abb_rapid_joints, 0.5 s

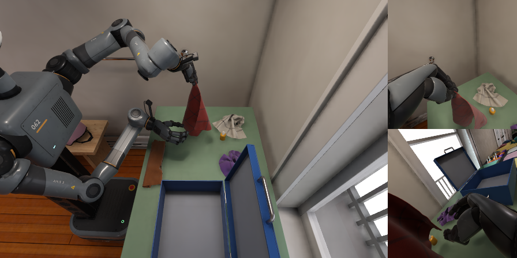R joints 32 -2 -62 84 -45 -90 158, 576 116 159, 85 38 -38, 41 -91 0, 36, tips 17 22 123, 26 73 124, 6 74 125, -15 75 121. L joints 98 60 -77 103 73 -115 151, 625 204 361, 34 0 -94, -2 -100 0, 1, tips 15 -47 123, 24 -55 126, 6 -74 124, -15 -74 121. Torso joints 616. Base. Camera 666 -450 825, -5 65 -76, 100 5 -2
T_ROB_R: MoveAbsJ [32.3,-1.7,-62.2,84.1,-44.8,-90.2,158.2], vmax, fine, tool0;
T_ROB_R: g_MoveTo 35.7;
T_ROB_R: Set_thumb [17.1,21.6,123.0];
T_ROB_R: Set_index [26.0,73.4,124.4];
T_ROB_R: Set_middle [5.6,74.0,124.5];
T_ROB_R: Set_ring [-15.1,74.6,120.5];
T_ROB_L: MoveAbsJ [97.6,59.6,-77.0,103.0,72.7,-115.0,150.8], vmax, fine, tool0;
T_ROB_L: g_MoveTo 1.3;
T_ROB_L: Set_thumb [15.0,-46.8,122.6];
T_ROB_L: Set_index [24.1,-54.6,125.7];
T_ROB_L: Set_middle [5.6,-74.5,124.4];
T_ROB_L: Set_ring [-15.0,-74.3,120.7];
Set_torso [616.2];
Set_base [0.0,0.0,0.0];

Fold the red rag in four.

T_ROB_R: MoveAbsJ [43.0,-1.5,-67.0,74.2,-35.1,-90.8,167.8], vmax, fine, tool0;
T_ROB_R: g_MoveTo 38.2;
T_ROB_R: Set_thumb [17.1,19.4,123.0];
T_ROB_R: Set_index [26.0,73.8,124.5];
T_ROB_R: Set_middle [5.6,74.4,124.6];
T_ROB_R: Set_ring [-15.2,75.0,120.5];
T_ROB_L: MoveAbsJ [97.5,59.6,-77.0,103.0,72.7,-115.0,150.8], vmax, fine, tool0;
T_ROB_L: g_MoveTo 0.0;
T_ROB_L: Set_thumb [19.7,-60.5,117.8];
T_ROB_L: Set_index [23.0,-42.8,121.2];
T_ROB_L: Set_middle [5.6,-74.6,124.2];
T_ROB_L: Set_ring [-14.5,-73.8,120.8];
Set_torso [617.2];
